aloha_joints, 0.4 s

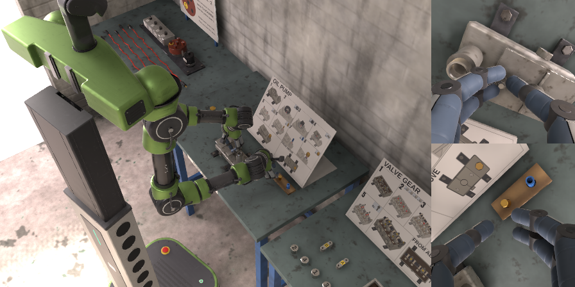R joints 21 -13 101 52 -50 92, 507 -304 958, 45 -9 -89, -72 -63 -30, 19, tips 0 -19 146, 12 17 147, -12 17 147. L joints -40 34 42 -27 -105 -44, 511 -75 927, 0 -2 -100, -12 99 -2, 3, tips 0 12 146, 12 -6 146, -12 -11 147. Torso joints 817. Base. Camera -474 -1051 2517, 45 49 -75, 68 -73 -8
[-0.690, 0.600, 0.728, -0.464, -1.827, -0.763, 0.02, 0.000, 0.012, 0.146, 0.012, -0.006, 0.146, -0.012, -0.011, 0.147, 0.372, -0.222, 1.762, 0.914, -0.875, 1.598, 0.15, 0.000, -0.019, 0.146, 0.012, 0.017, 0.147, -0.012, 0.017, 0.147, 0.817, 0.000, 0.000, 0.000]

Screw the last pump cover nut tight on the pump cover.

[-0.736, 0.378, 1.085, -0.705, -1.404, -1.601, 0.00, 0.000, 0.004, 0.143, 0.012, -0.005, 0.145, -0.012, -0.005, 0.145, 0.373, -0.220, 1.760, 0.915, -0.876, 1.598, 0.15, 0.000, -0.019, 0.146, 0.012, 0.018, 0.147, -0.012, 0.017, 0.147, 0.817, 0.000, 0.000, 0.000]
